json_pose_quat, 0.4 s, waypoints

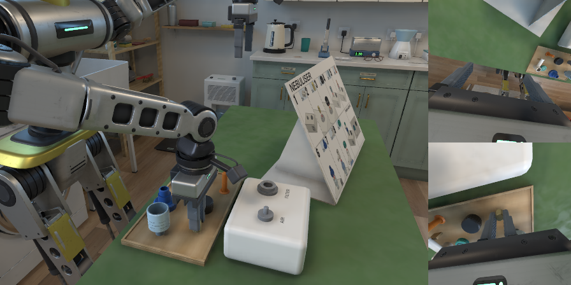R 459 -157 855, 0 0 -100, 0 -100 0, 16. L 441 268 1118, 0 0 -100, 0 -100 0, 110. Camera 638 -601 1251, -28 86 -43, 95 31 1
{"right": {"position": [0.459, -0.157, 0.855], "rotation": [0.001, -1.000, 0.000, 0.000], "gripper": 0.016}, "left": {"position": [0.441, 0.268, 1.118], "rotation": [0.000, -1.000, 0.000, 0.000], "gripper": 0.110}}

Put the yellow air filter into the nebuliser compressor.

{"right": {"position": [0.486, -0.140, 0.927], "gripper": 0.011}}
